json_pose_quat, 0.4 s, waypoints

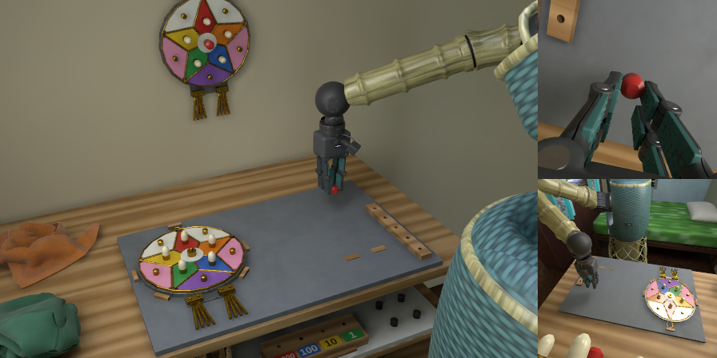R 743 -191 890, 0 0 -100, 16 99 0, 23. Camera -221 667 1626, 72 -49 -49, -58 -81 -3
{"arm": {"position": [0.743, -0.191, 0.890], "rotation": [0.003, -0.080, -0.997, -0.002], "gripper": 0.023}}

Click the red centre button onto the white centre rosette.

{"arm": {"position": [0.766, -0.027, 0.898], "rotation": [0.003, -0.080, -0.997, -0.003], "gripper": 0.000}}
